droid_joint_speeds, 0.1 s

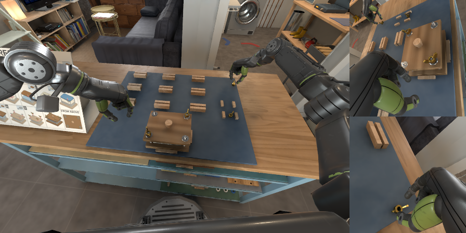R joints 80 40 -72 42 96 -59 -34, 674 -360 47, 2 1 -100, 87 49 2, 15, tips 15 25 125, 15 68 126, 7 44 74, -10 41 66, -22 39 59. L joints 92 63 -79 123 104 -64 -10, 381 144 146, 0 0 -100, -34 94 0, 15, tips 15 -26 124, 15 -68 126, 6 -43 74, -10 -40 66, -22 -39 59. Torso joints 317. Base. Head -4 51. Camera 98 -5 480, 63 -4 -78, -7 -100 0

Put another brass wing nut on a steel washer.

[-0.10, -0.05, 0.02, -0.09, -0.02, 0.08, -0.09, 0.84, 0.000, 0.000, 0.000, 0.000, 0.000, 0.000, 0.000, 0.000, 0.000, 0.000, 0.000, 0.000, 0.000, 0.000, 0.000, 0.00, 0.00, 0.00, 0.00, 0.00, 0.00, 0.00, 0.84, 0.000, 0.000, 0.000, 0.000, 0.000, 0.000, 0.000, 0.000, 0.000, 0.000, 0.000, 0.000, 0.000, 0.000, 0.000, 0.000, 0.000, 0.000, 0.00, 0.00, 0.00]
